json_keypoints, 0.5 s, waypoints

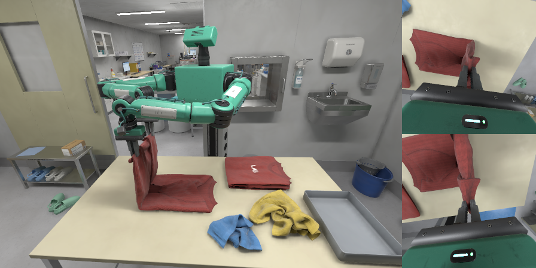R 483 -112 288, 0 0 -100, 39 -92 0, 8. L 673 -33 289, 0 0 -100, 39 -92 -1, 9. Base. Camera 1136 536 679, -80 -43 -42, -46 89 -4
{"right": {"points": [482.7, -112.1, 407.9, 477.4, -98.5, 287.9, 488.5, -124.8, 287.8]}, "left": {"points": [673.6, -33.2, 409.2, 678.7, -45.9, 289.1, 667.6, -19.6, 289.3]}, "base": [0.0, 0.0, 0.000]}

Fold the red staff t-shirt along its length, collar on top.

{"right": {"points": [489.4, -130.8, 408.1, 484.4, -117.7, 288.1, 494.8, -142.7, 288.0]}, "left": {"points": [679.6, -50.7, 409.6, 684.4, -63.9, 289.6, 673.8, -38.2, 289.6]}, "base": [-7.0, 13.7, 0.006]}
